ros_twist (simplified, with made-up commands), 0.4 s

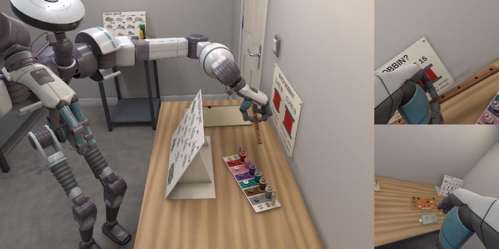R 637 -291 1269, 0 0 -100, 100 0 0, 119, tips 21 -14 152, 30 130 154, 6 130 155. L 758 434 983, 4 3 -100, -80 -60 -5, 2, tips 24 -42 133, 27 -73 135, 9 -56 79. Base. Camera 1231 -547 1643, -56 64 -53, 77 64 -4

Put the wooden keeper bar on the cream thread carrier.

right_twist: {linear: {x: 0.000, y: 0.000, z: 0.000}, angular: {x: 0.00, y: 0.00, z: 0.00}}
right_gripper: {position: 0.119}
right_thumb: {thumb_x: 0.000, thumb_y: 0.000, thumb_z: 0.000}
right_index: {index_x: 0.000, index_y: 0.000, index_z: 0.000}
right_middle: {middle_x: 0.000, middle_y: 0.000, middle_z: 0.000}
left_twist: {linear: {x: 0.105, y: -0.159, z: 0.007}, angular: {x: -0.01, y: -0.01, z: 0.49}}
left_gripper: {position: 0.000}
left_thumb: {thumb_x: 0.000, thumb_y: 0.000, thumb_z: 0.000}
left_index: {index_x: 0.000, index_y: 0.000, index_z: 0.000}
left_middle: {middle_x: 0.000, middle_y: 0.000, middle_z: 0.000}
cmd_vel: {linear: {x: 0.000, y: 0.000}, angular: {z: 0.000}}
